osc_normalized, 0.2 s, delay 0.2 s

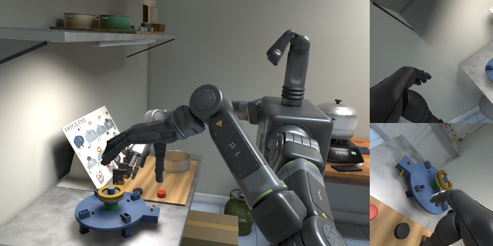R 515 -120 981, 23 1 -97, 9 100 3, 95, tips 15 -8 124, 24 102 125, 6 102 126, -10 40 66, -22 39 60. L 371 363 1223, 30 0 -95, -95 0 -30, 96, tips 15 12 123, 21 -106 124, 4 -106 125, -13 -107 122, -28 -104 102. Base. Camera 182 963 1510, 13 -95 -28, -99 -16 5

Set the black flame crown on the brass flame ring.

[-0.003, -0.006, -0.060, -0.006, 0.006, 0.017, -0.97, 0.000, 0.000, 0.000, 0.000, 0.000, 0.000, 0.000, 0.000, 0.000, 0.000, 0.000, 0.000, 0.000, 0.000, 0.000, 0.002, 0.000, -0.001, 0.000, 0.000, 0.000, -1.00, 0.000, 0.000, 0.000, 0.000, 0.000, 0.000, 0.000, 0.000, 0.000, 0.000, 0.000, 0.000, 0.000, 0.000, 0.000, 0.000, 0.000, 0.000]
